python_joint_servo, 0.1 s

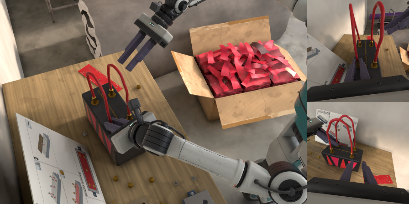R joints 89 69 -93 93 -83 31 -9, 650 -314 193, 72 40 -57, 49 -87 0, 33. L joints 71 -3 -48 39 -108 53 -35, 719 -105 152, 42 -68 -60, -85 -53 1, 12. Torso joints 388. Base. Camera 695 491 959, -11 -63 -77, -99 17 0
right.servo_j([1.558, 1.197, -1.620, 1.621, -1.446, 0.549, -0.164])
right.gripper.move(0.033)
left.servo_j([1.239, -0.047, -0.831, 0.686, -1.879, 0.921, -0.603])
left.gripper.move(0.012)
torso.move(0.388)
base.move(0.000, 0.000, 0.000)

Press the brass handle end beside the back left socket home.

right.servo_j([1.560, 1.201, -1.621, 1.628, -1.452, 0.549, -0.158])
left.servo_j([1.252, -0.029, -0.832, 0.733, -1.884, 0.938, -0.564])
left.gripper.move(0.000)
